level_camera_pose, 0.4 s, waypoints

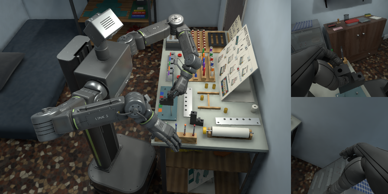R 14 800 537, 0 100 0, 93 0 -36, 81, tips 13 -10 103, 18 89 104, 3 90 105, -11 90 102, -24 88 86. L 60 999 961, -55 83 7, 14 1 99, 16, tips 14 -24 104, 21 -53 105, 6 -53 105, -8 -36 47, -18 -35 42. Base. Camera 1190, -5 72 69, 100 7 0
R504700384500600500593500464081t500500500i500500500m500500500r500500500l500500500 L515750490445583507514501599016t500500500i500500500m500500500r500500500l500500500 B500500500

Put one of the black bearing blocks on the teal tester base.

R503700384 L515766490446584506513501599001t504475490i496515495m499510496r500501501
